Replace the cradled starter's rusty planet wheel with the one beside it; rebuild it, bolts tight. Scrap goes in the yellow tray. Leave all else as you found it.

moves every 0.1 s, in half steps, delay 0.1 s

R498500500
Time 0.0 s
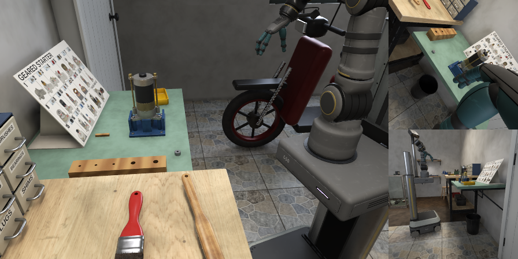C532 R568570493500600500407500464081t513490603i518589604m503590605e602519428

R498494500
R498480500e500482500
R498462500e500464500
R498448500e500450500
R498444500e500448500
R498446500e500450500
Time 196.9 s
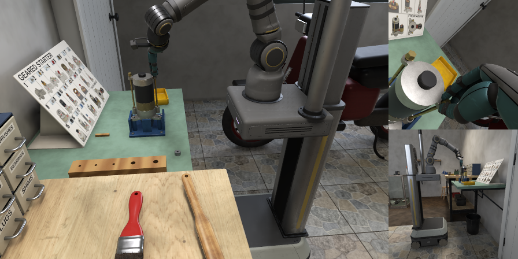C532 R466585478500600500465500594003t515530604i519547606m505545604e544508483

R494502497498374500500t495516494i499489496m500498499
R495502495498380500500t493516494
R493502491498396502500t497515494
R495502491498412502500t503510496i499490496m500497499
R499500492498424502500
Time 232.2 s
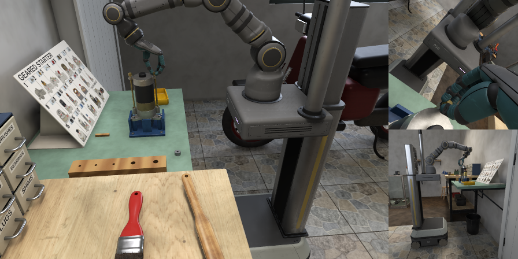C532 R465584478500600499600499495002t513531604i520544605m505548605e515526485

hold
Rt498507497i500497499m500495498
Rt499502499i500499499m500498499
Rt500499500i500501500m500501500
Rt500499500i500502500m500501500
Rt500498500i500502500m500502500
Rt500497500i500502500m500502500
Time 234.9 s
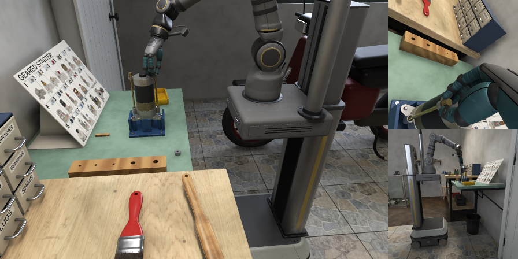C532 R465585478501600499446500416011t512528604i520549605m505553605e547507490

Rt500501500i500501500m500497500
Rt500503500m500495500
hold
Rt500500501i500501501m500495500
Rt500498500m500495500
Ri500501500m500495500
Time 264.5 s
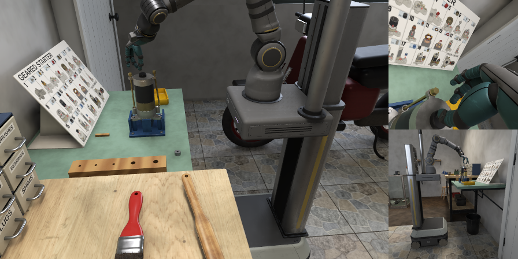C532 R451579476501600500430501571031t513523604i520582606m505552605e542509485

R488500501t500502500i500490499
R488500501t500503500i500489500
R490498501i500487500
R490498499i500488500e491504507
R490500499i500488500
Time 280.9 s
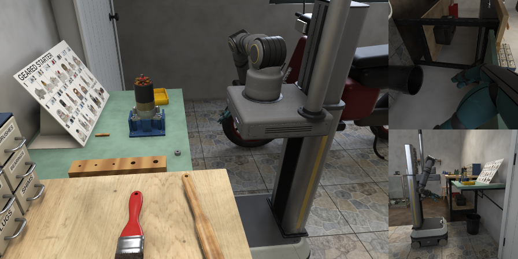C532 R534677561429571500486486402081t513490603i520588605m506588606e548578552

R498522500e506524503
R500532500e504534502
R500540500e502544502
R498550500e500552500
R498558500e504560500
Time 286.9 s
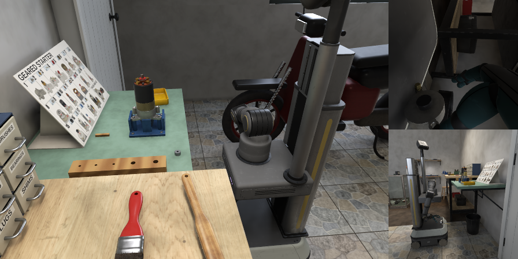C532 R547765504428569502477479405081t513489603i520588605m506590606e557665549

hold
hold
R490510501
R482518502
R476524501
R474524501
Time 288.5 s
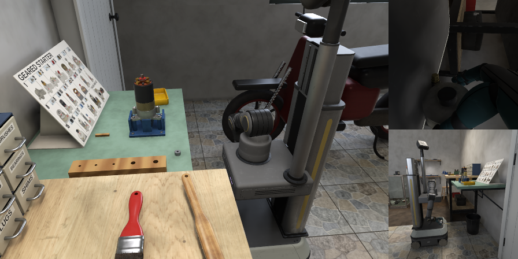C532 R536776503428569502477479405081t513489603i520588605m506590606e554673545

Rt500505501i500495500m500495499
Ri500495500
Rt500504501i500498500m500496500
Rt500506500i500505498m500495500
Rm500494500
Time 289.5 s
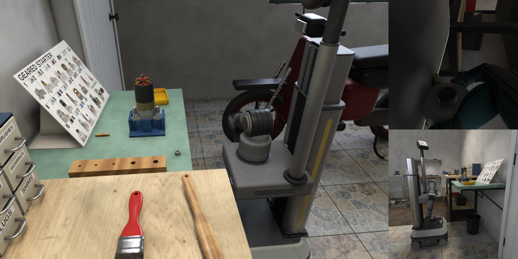C532 R536776503428569502477479405068t513501604i520583606m505578605e554673545

Rt501516501i500496501m500493500
Rt501526499i499492502m500489499
Rt501526498i499491502m500486499
hold
Rm500485498
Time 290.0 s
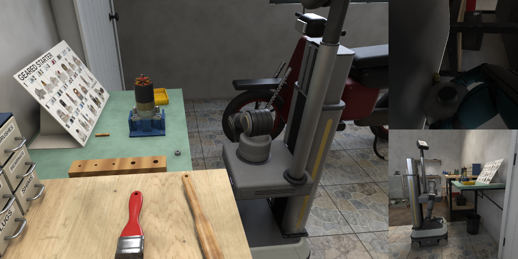C532 R536776503428569502477479405063t513504605i520581607m505578605e554673545

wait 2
R498492502
R497486506
R499482508
R499482508
R499480506
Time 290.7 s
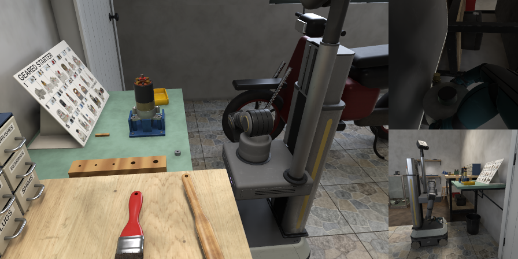C532 R536774504428569502477479405063t513504605i520581607m505578605e553671546

R499482506
R500488504
hold
hold
hold
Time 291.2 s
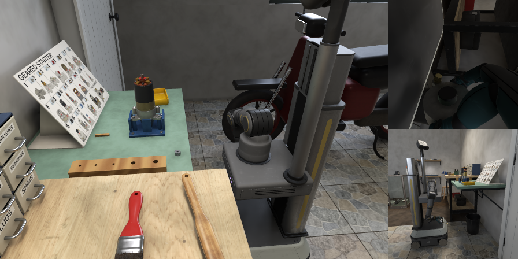C532 R536771505428569502477479405063t513504605i520581607m505578605e553668547

R497488524500500496500
R494480548499500490500
R490472567500502486500
R489470571500502484500
R489470575500502484500
R489470577500502484500
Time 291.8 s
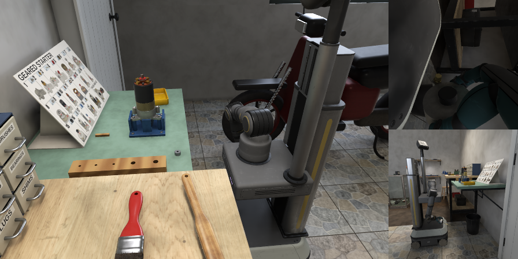C532 R535767515434575502475481405063t513504605i520581607m505578605e549660549

R488468581498506480500e477446505
R489466589499510474500e475442503
R488464595500512470500e470438498
R488464599500512470500e468442494
R488464601500512468500t499524497
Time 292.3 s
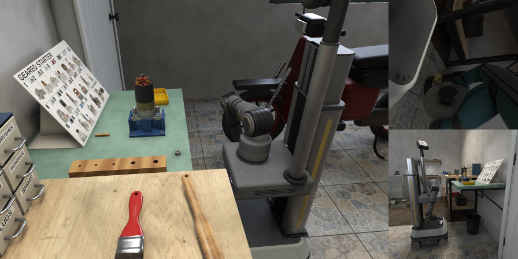C532 R533760535448585505467485407063t513504605i520581607m505578605e542647550

R488462601500512468500
R488456597500514468500
R489450593500514468500
R492442586496518467500
R495436578491522471500
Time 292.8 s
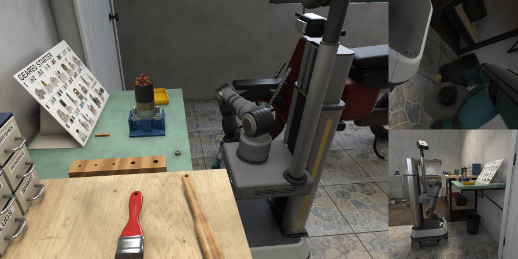C532 R531751558472596509455495411063t512504605i520581607m505578605e535637548

R498430566485528476500
R499428558480530479500
R502422551476534481500
R503418545476534481500
R505412541476534481500
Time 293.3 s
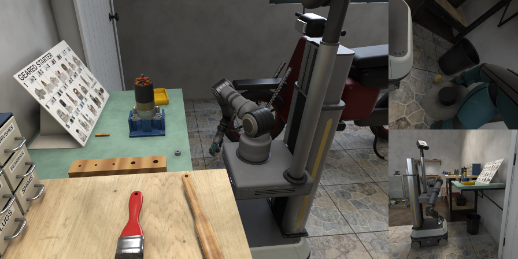C532 R531735573492600500437495423063t512504605i520581607m505578605e533631546

R505410539476534481500
R505410539476534481500
R505412539476534481500
R505412539478534481500
R505412539478534481500t502524498
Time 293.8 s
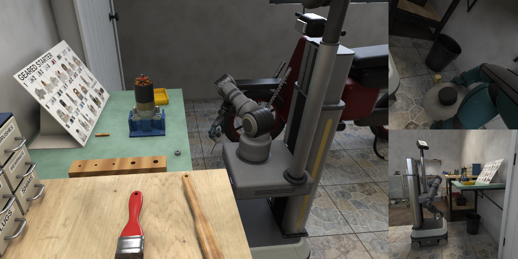C532 R533715582505598482417494444063t512504605i520580607m505578605e535625546

R507412539478534481500
R506416537478532483500
R506430531480526485500
R503448523485520488500
R503470512
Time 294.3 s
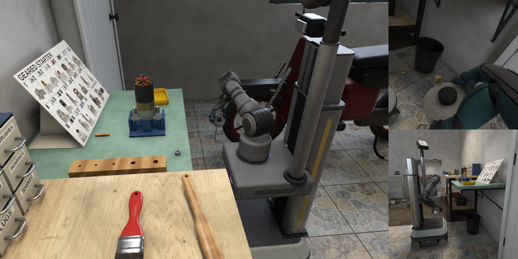C532 R534695590511592463405498468063t512504605i520580607m505578605e540623548

hold
hold
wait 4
R498498498
hold
hold
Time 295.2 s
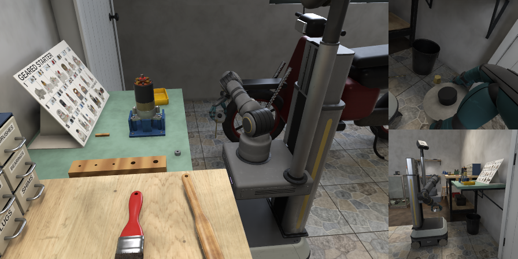C532 R535692591512591460404500472063t512504605i520580607m505578605e542623548

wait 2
R500492500
R500482500e504482500
R500470500e504470500
R498460500e504458500
R498452498e500454500
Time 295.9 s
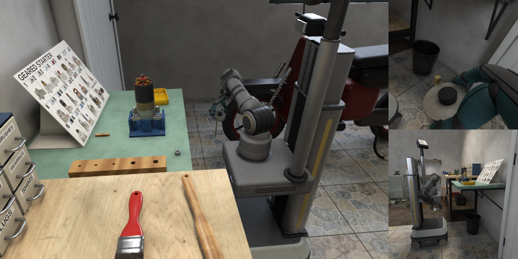C532 R535688591512591460404500472063t512504605i520580607m505578605e542621548

R498442498e500448500
R498440498e500448498
R498452500e500456500
R500456500e500460502
R500456500e500458502
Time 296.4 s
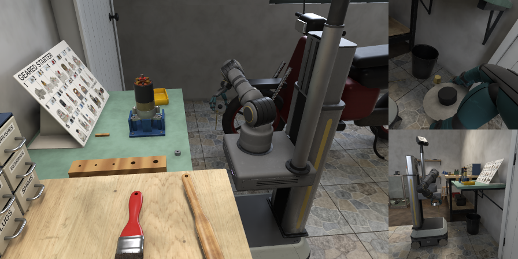C532 R535676591512591460404500472063t512504605i520580607m505578605e542609548

R500452500e500454500
R498452498e500454500
R498458498e500458500
R498458498e500460500
R498460500e502462502
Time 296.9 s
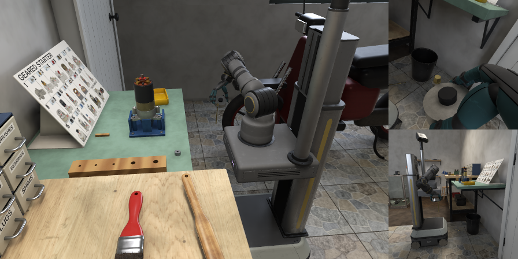C532 R535666591512591460404500472063t512504605i520580607m505578605e542599548

R500458500t501524498i498494501m502485499e502460502
R500456500e500458502
R500454500e500454502
R498450500e500450500
R498446498e500448500
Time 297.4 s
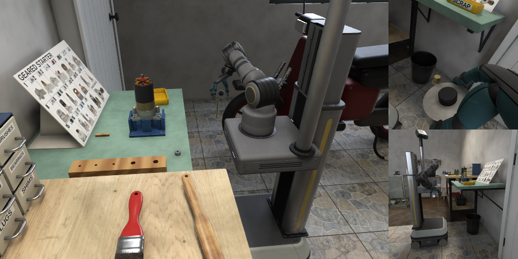C532 R535657591512591460404500472063t512503605i520580607m506578606e542590548

R498448498e500452500
R498454498e500458500
R498462500e502462502
R498458500e502460502
R500458500e500460502
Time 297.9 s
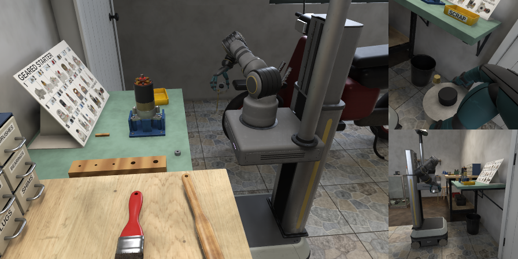C532 R535646591512591460404500472063t512503605i520580607m506578606e542579548

R500454498e500456500
R498456498e500458500
R498458500e500460500
R498460500e500460502
R500454500e500454502
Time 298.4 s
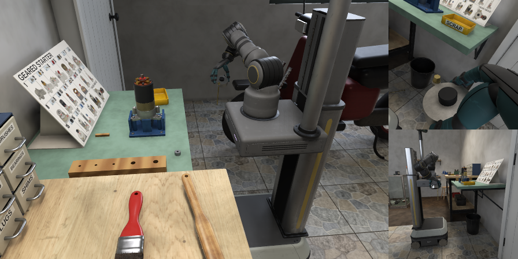C532 R535637591512591460404500472063t512503605i520580607m506578606e542570548

R500448498e500448500
R500446498e500450500
R498452498e500454500
R498458500e502458502
R498466500e502462504
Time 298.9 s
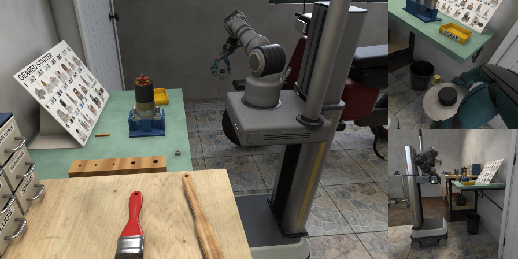C532 R535626591512591460404500472063t512503605i520580607m506578606e542559548

R498476500e500472502
R498486498
hold
hold
hold
hold
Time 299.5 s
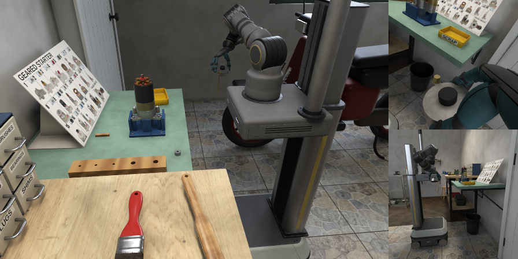C532 R535622591512591460404500472063t512503605i520580607m506578606e542553548

R497484506502508498500t502525498i498495501m500486498
R493468509504516498500
R488446517508528497500
R482430518510536499500
R476418517510542501500
R472414515510544503500
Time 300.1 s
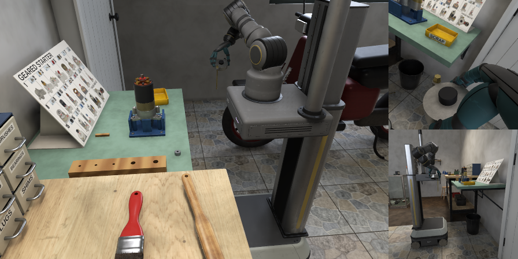C532 R533614594507592462401502487063t513504605i519580607m505578606e541547545

R464412512510544503500
R455410509507544505500
R443406503507544509500
R432402498505542513500
R422402495504538515500
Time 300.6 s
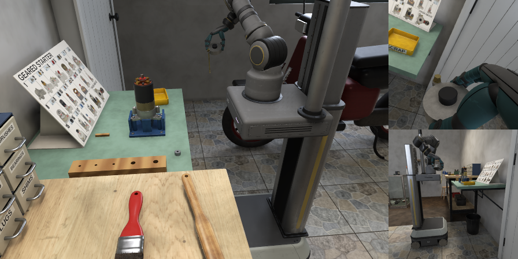C532 R524594597491595469402499522063t513504605i519580607m505578606e539531535

R416404492504534515500
R410408491504528515500
R407410489506524517500
R401418482504516515500
R398426474504510515500
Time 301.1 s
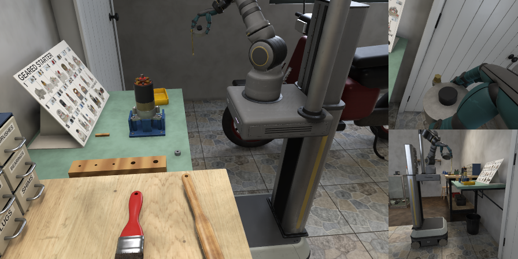C532 R504573596473594477412486546063t513504605i519580607m505578606e537520520

R394432463504504515500t500524498i500495501
R395438455502500514500
R396444445503496512500
R399448439501492512500
R402450432501492512500
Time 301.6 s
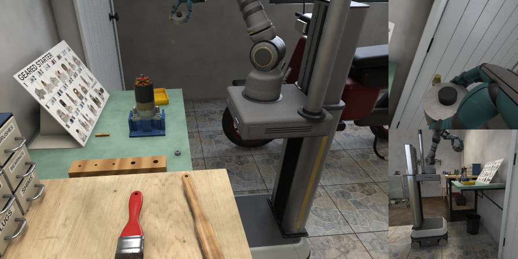C532 R480557588462591480416476549063t513504605i520580607m505578606e536515510

R404452426499490512500
R407454420499490512500
R412456415499488512500
R416460409497486512500
R421462406497486512500
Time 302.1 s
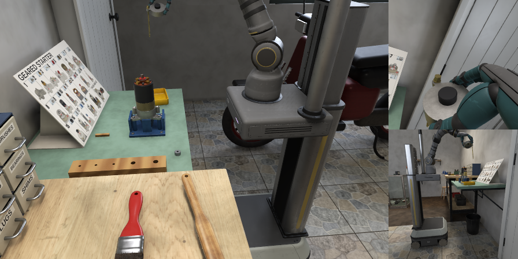C532 R458546571456587477415468543063t513504605i520580607m505578606e537513503

R425464402497486510500
R430466399495484509500
R434470393495484507500
R437474390495482507500
R443476386495482507500
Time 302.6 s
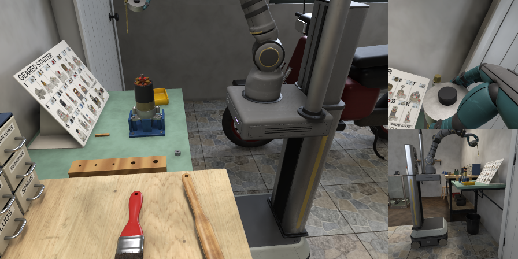C532 R441538548453582469413463533063t513504605i520580607m505578606e537511497

R448480385495480507500
R454484382493480505500
R458488378494478503500
R465492377494478503500
R471494376494478503500
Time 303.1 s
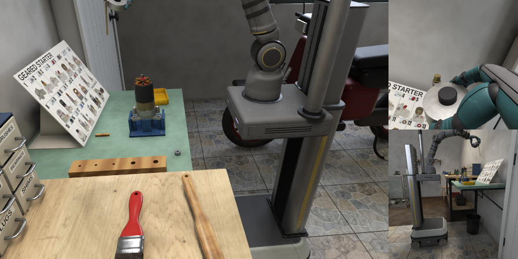C532 R429534520455579458411460521063t513504605i520580607m505578606e538510492

R477498374494478501500
R483498373494476501500
R489500374492476499500
R493500372492476499500
R499502373492476499500
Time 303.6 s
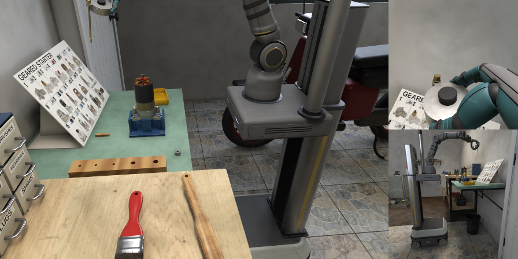C532 R424534491463576447409460507063t513504605i520580607m505578606e538510488

R503502373492476499500
R509502374492478499500
R515504375490478497500
R521506376490478497500
R525506376491476495500
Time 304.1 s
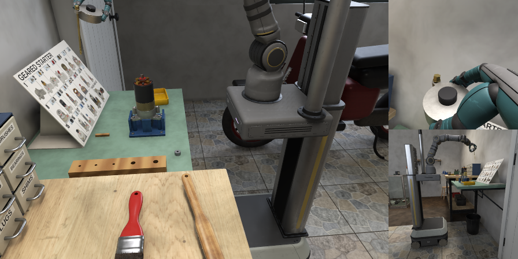C532 R425534461474573436408461493063t513504605i520580607m505578606e538510484

R529508377493478495500
R533510379493478495500
R535520381493480493500
R534534387493480491500
R526560400496484485500
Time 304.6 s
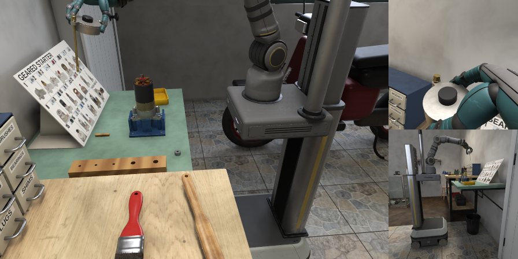C532 R433537432489569429409464479063t513504605i520580607m505578606e538511480

R519584414498486482500
R512602431502490480500
R511612441504492480500
R512616453507494479500
R513620463509496479500
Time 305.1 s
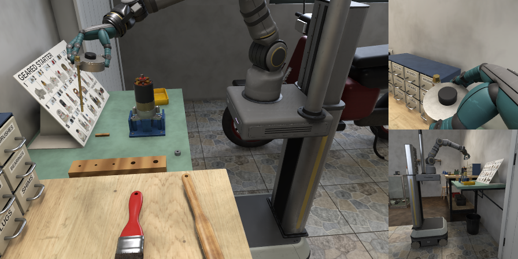C532 R438556412506569428408476470063t513504605i520580607m505578606e532515473

R513622473509496479500
R515620480511498479500
R512602487508498483500
R509578493508500487500
R506544499
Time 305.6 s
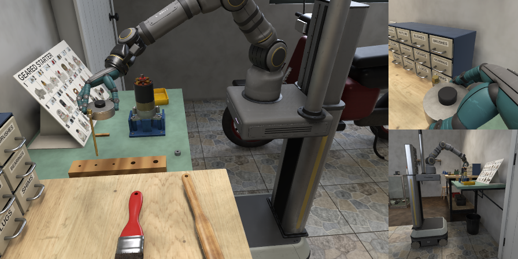C532 R441584406520572433406494466063t513504605i520580607m505578606e525522467

hold
R502502502
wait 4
R500496504
hold
hold
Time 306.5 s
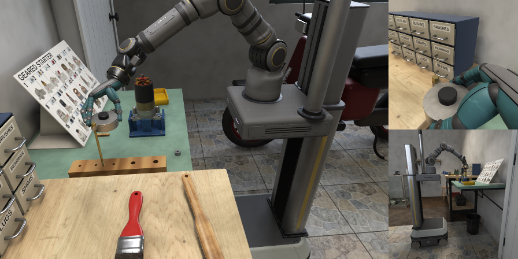C532 R442590405522573435406498466063t513504605i520580607m505578606e523524466

hold
hold
R500508504498498500500
R499518506496494500500
R499526506494492499500
R499530506494492499500
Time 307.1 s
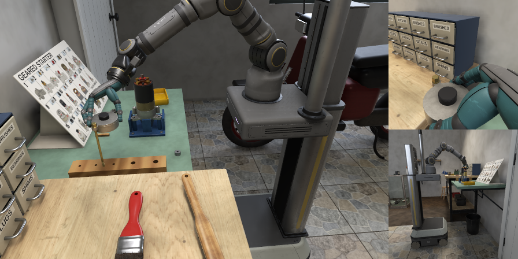C532 R442591406523572434406497465063t513504605i520580607m505578606e522524467

R500538504
R500546502
R500554502
R500556502
R500552502
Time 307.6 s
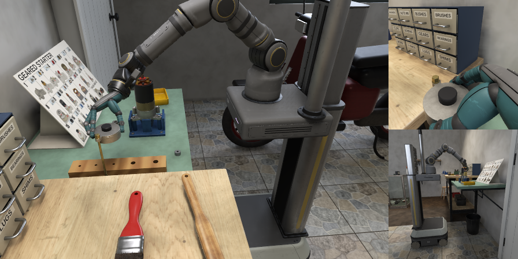C532 R442600406525570433408497462063t513504605i520580607m505578606e517529467

R500546502
R500538502
R500532504
R500532502
R500534502
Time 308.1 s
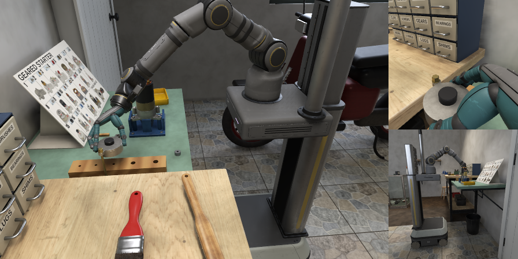C532 R442611406525570433408497462063t513504605i520580607m505578606e514534466

R500538500
R500540502
R502538502
R500530502
R500518502
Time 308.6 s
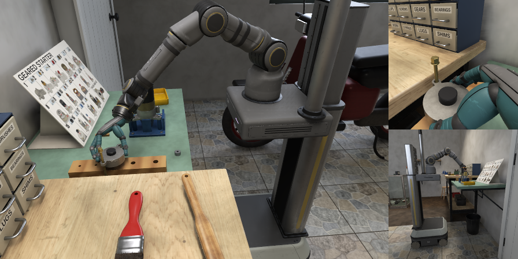C532 R442620406525570433408497462063t513504605i520580607m505578606e511539465

hold
hold
hold
Rt500518499i499496501m500489499
Rt500506500i500499500m500496500
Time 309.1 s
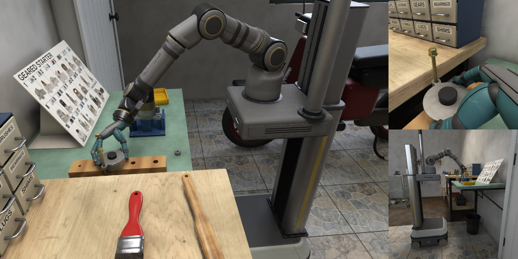C532 R442623406525570433408497462063t513504605i520580607m505578606e510540465

Rt500499500i500501500m500501500
Rt500499500i500501500m500501500
Rt500499500i500502500m500502500
Rt500499500m500503500
Rt501493500i500502499m500507500
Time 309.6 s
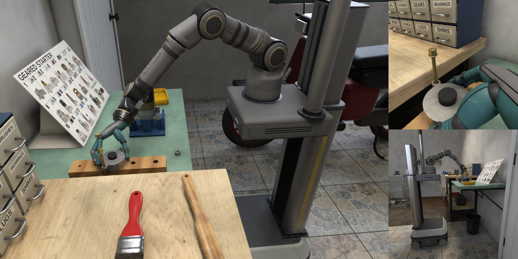C532 R442622406525570433408497462067t512501605i520581607m505580606e510540465

Rt501489499i500505499m500508500
Ri500508498
Rt500495499i500510497
Ri500506498
hold
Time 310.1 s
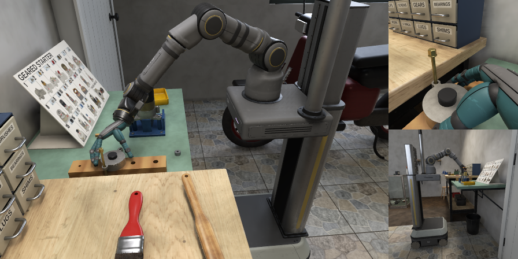C532 R442622406525570433408497462081t513490603i520589604m505588606e510540465

R500496500
R500474500
R500450502
R500424502i500499500
R502414502
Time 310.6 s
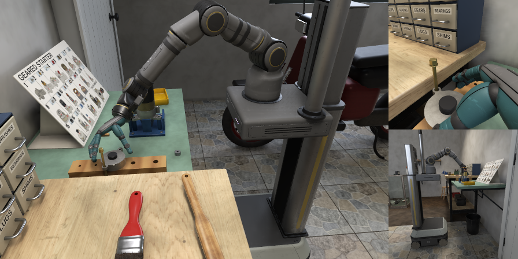C532 R442617406525570433408497462081t513490603i520590604m505588606e511538465

R502406500
R500406502
R498406504
R497406506
R496408514
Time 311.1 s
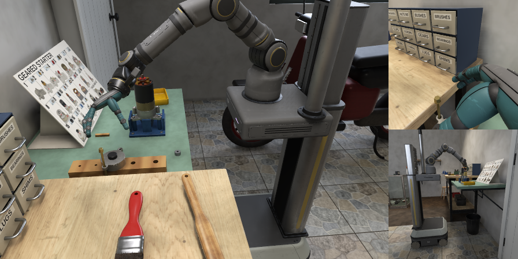C532 R442596406525570433408497462081t513490603i520588604m505588606e518528467

R495410526
R488412547506502501500
R484414567514506502500
R479422586522508505500
R478430600522508505500
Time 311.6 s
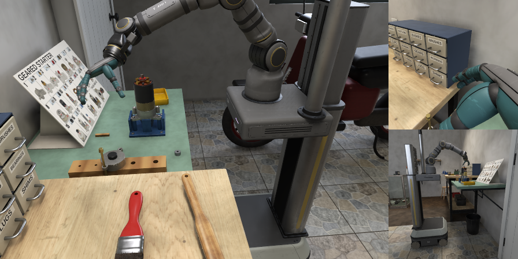C532 R439576416523574437407498464081t513490603i520589604m505588606e525521470

R475438608522508505500
R476442614522510505500
R480448616524510505500
R483456619524510505500
R489466622522510505500
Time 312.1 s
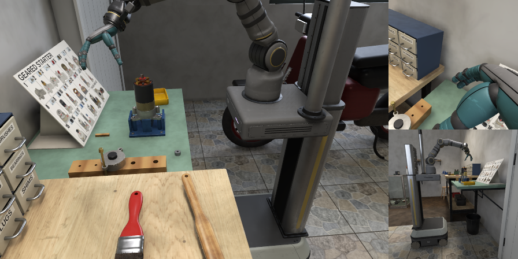C532 R434563441516585449404500470081t513490603i520589604m505588606e529516475

R495476624518512504500
R503486625516514502500
R507494626514516502500
R511504624514516500500
R513510624514516500500
